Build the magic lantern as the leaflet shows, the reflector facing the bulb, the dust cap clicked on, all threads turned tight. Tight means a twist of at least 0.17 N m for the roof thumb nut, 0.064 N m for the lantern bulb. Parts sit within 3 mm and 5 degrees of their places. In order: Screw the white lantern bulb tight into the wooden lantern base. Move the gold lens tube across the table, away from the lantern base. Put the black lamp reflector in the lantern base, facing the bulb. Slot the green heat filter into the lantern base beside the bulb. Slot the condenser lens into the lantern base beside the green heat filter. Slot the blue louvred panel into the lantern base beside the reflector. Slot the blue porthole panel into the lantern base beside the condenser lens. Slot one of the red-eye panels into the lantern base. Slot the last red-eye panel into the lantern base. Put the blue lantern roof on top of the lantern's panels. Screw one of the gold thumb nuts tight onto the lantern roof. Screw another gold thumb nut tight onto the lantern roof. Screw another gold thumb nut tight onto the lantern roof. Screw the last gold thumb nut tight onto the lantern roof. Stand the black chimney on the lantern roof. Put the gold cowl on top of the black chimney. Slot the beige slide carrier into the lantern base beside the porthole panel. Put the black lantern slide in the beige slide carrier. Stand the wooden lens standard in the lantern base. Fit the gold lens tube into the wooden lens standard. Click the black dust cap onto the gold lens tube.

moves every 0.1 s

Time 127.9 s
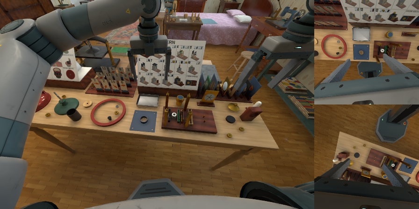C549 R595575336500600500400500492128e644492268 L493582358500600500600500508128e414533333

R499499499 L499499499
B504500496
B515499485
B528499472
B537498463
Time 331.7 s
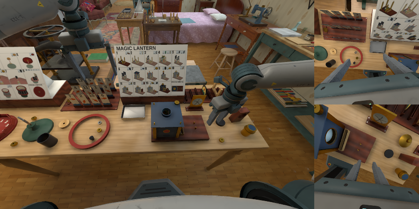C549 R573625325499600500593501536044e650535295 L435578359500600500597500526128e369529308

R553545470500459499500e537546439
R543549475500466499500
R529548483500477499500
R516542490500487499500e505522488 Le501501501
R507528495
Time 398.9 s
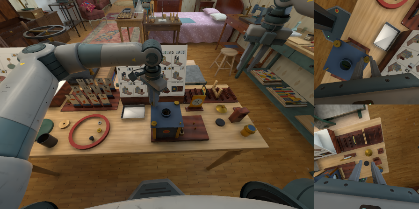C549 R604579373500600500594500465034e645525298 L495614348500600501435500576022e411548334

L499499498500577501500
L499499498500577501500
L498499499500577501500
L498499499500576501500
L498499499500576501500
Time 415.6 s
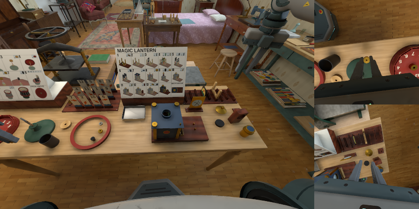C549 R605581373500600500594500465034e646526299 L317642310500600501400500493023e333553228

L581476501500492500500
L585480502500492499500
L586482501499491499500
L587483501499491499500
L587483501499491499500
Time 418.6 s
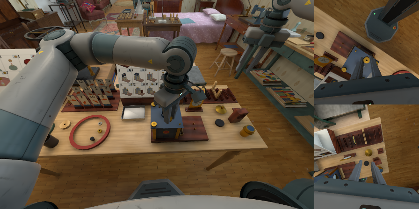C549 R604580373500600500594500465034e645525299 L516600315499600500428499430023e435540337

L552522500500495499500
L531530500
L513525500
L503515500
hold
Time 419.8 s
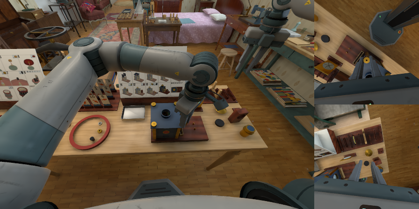C549 R604580373500600500594500465034e645525299 L530610316500600500432500427023e448545337

L498499499
hold
L497500499
hold
hold
L499499499
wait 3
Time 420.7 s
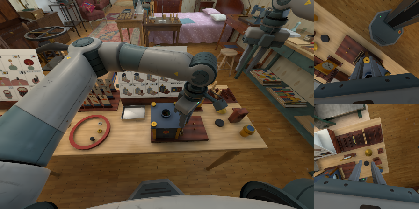C549 R604580373500600500594500465034e645525299 L529610316500600500432500427023e447545337

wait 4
L495500502
L492502506
L490503508501499499500
L492504507
L494504504
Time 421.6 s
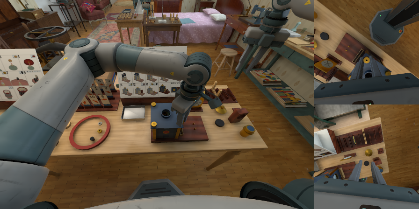C549 R604580373500600500594500465034e645525299 L527611318501600500432501427023e444546337

L497505501500500500500
L498507499
L499509499
L499507499
hold
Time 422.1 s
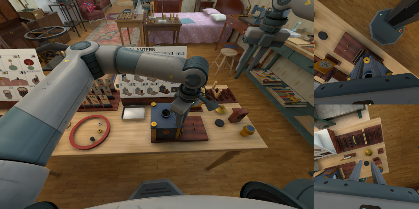C549 R604580373500600500594500465034e645525299 L526614319500600500432500427023e443548338

hold
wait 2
L499502499
L499504499500502500500
L499504499500513500500
L499502499500527500500
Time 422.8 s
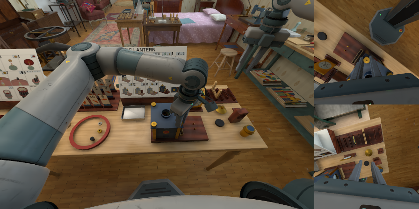C549 R604580373500600500594500465034e645525299 L526615319500600500431500428023e443549338

L499500498500544500500
L499500498501557500500
L499500498501566500500
L499500498501569500500
L499500498500571500500
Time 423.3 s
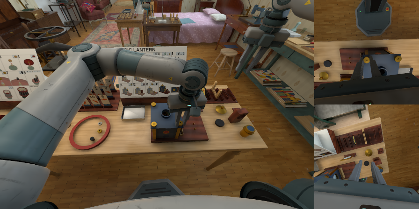C549 R604580373500600500594500465034e645525299 L526615319500600500400500494022e444549338

L499500498500571500500
L499500498500572500500
L499500498500572500500
L499500498500572500500
L499500498500571500500
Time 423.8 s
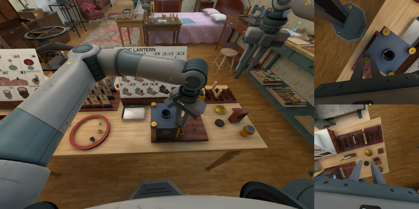C549 R604580373500600500594500465034e645525299 L526615319500600500438500579022e444550338

L499500498500571500500
L499500499501571500500
L499500499501572500500
L499500499501572500500
L499500498501572501500
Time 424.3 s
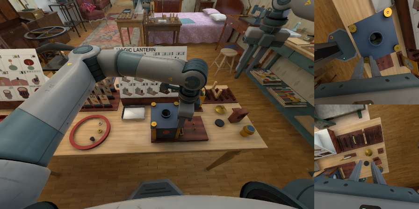C549 R604580373500600500594500465034e645525299 L526615319500600500530500595022e443551338

L499500498501571501500
L499500498501571501500
L499500498500571500500
L499500498500572500500
L499500498500572500500
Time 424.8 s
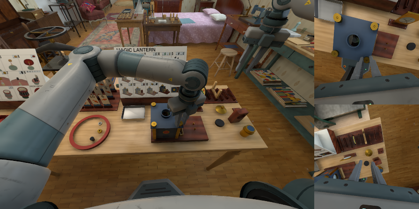C549 R604580373500600500594500465034e645525299 L526615319500600501596500529022e444551338

L499500498500571500500
L499500498500571501500
L499500498500571501500
L499500498501572500500
L499500498501571500500
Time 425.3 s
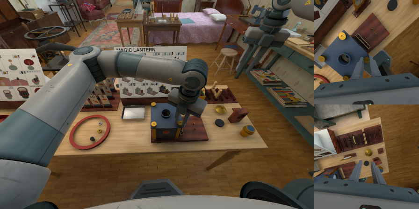C549 R604580373500600500594500465034e645525299 L526615319501600500578500437022e443552338

L499500498501570500500
L499500498500563501500
L499500498500552501500
L499500498500535501500
hold
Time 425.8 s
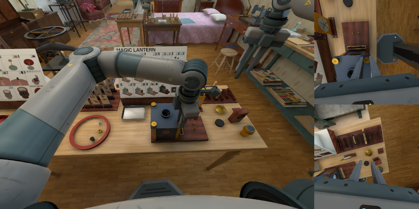C549 R604580373500600500594500465034e645525299 L526616319501600500509500400022e443552338

hold
hold
hold
hold
L499500498500500500512
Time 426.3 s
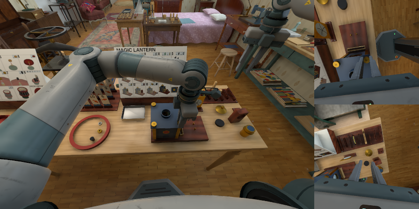C549 R604580373500600500594500465034e645525299 L526616319500600500502500400022e444552338

hold
hold
hold
L499499500500497500500
L499498500500486500500
L499498499500471500500
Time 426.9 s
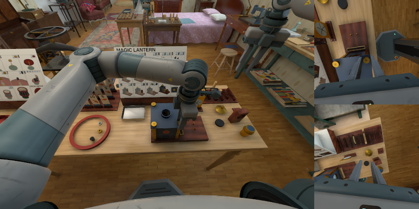C549 R604580373500600500594500465034e645525299 L526616319500600500506500400034e444552338

L499498499500453500500
L499499499500438500500
L499499499500429500500
L499499499500425500500
L499499499500424500500
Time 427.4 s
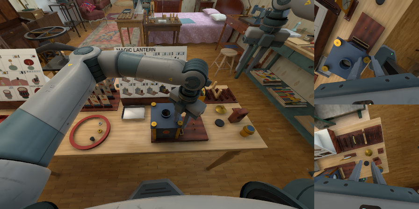C549 R604580373500600500594500465034e645525299 L526616319500600500575500434034e444552338

L499499499500424500500
L499499499500424499500
L499499499500424499500
L499499499500424499500
L499499498500423500500
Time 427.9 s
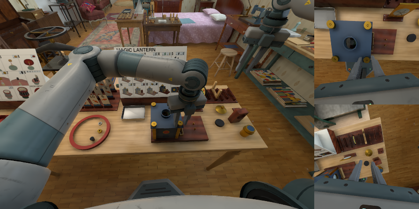C549 R604580373500600500594500465034e645525299 L526615319500600500598500521034e443551338

L499499498500423500500
L499499498500423500500
L499499499500424499500
L499499499500424499500
L499499499500424499500
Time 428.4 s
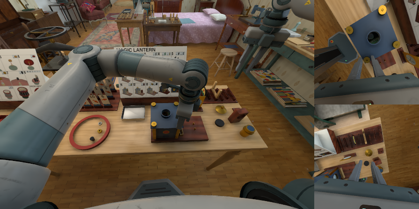C549 R604580373500600500594500465034e645525299 L526615319500600500521500598034e444551338

L499500499500423500500
L499500499500423500500
L500499499500423500500
L499499499500424499500
L499499499500424499500
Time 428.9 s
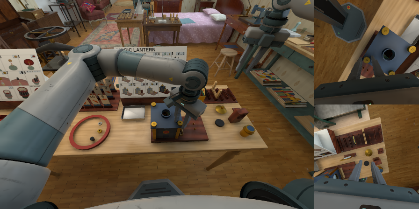C549 R604580373500600500594500465034e645525299 L526615319500600500426500568034e444550338

L499499499500424500500
L499499499500424500500
L499499499500423500500
L499499499500425500500
L499499499500433500500
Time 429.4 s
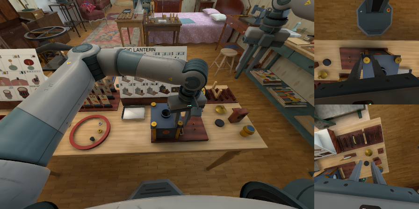C549 R604580373500600500594500465034e645525299 L526615319500600500404500471034e443550338

L499499499500444500500
L499499499500463500500
L499499498500480500500
hold
L499499498500497500466
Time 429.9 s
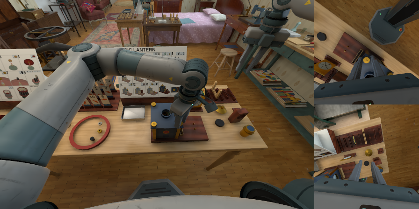C549 R604580373500600500594500465034e645525299 L526615319500600500431500428034e444549338

hold
hold
hold
L499499499500503500500
L499499499500514500500
L499499499500529500500
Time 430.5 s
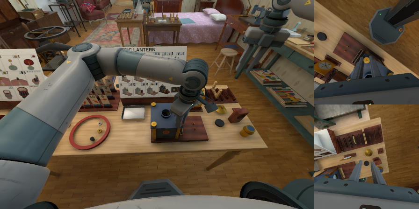C549 R604580373500600500594500465034e645525299 L526615319500600500429500430022e444549338

L499499499500547500500
L499499499500562500500
L499499499500570500500
L499499499500574500500
L499499499501576500500
